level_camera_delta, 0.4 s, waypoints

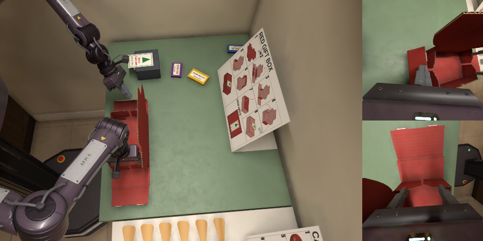R -208 975 316, -1 100 -1, -100 -1 -7, 80. L -224 957 601, 46 80 -39, -12 -37 -92, 0. Base. Camera 1055, 0 89 45, 100 0 0

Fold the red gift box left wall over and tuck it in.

R499515500500500502499 L501500498501500500563 B500500500
